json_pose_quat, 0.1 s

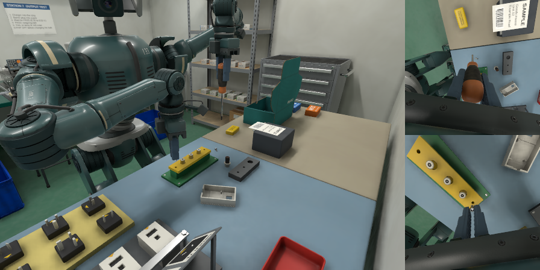R 351 -44 86, 0 -1 -100, 87 -49 0, 8. L 325 219 266, 0 -1 -100, 94 -34 0, 29. Base. Camera 775 -405 413, -59 68 -43, 76 65 -1
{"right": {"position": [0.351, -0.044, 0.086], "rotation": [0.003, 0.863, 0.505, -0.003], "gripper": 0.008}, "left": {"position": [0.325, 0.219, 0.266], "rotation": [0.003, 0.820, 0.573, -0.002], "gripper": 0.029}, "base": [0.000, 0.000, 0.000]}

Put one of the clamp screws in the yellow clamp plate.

{"right": {"position": [0.348, -0.046, 0.085], "rotation": [-0.002, 0.864, 0.504, -0.007], "gripper": 0.000}, "left": {"position": [0.326, 0.219, 0.266], "gripper": 0.000}}
